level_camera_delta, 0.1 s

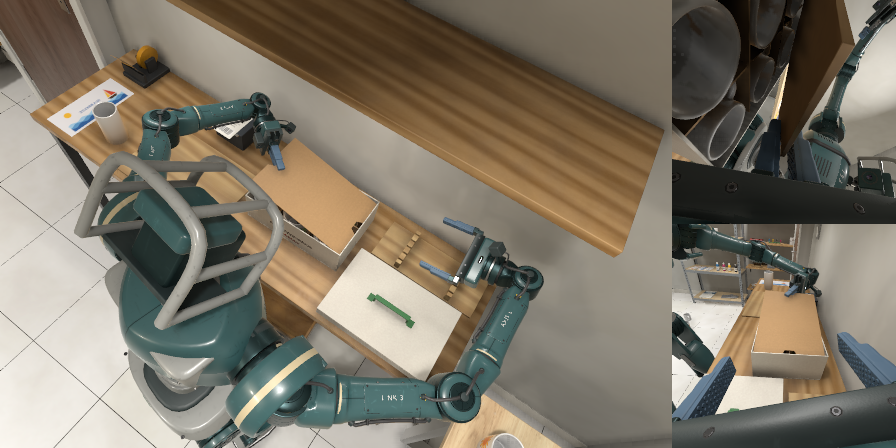R 333 861 468, -80 24 55, 48 -30 83, 110. L -54 981 752, 36 21 -91, 21 -97 -14, 9. Base. Camera 1149, 9 86 50, 99 -11 0

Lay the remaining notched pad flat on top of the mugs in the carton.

R500500500 L501500500500500500513
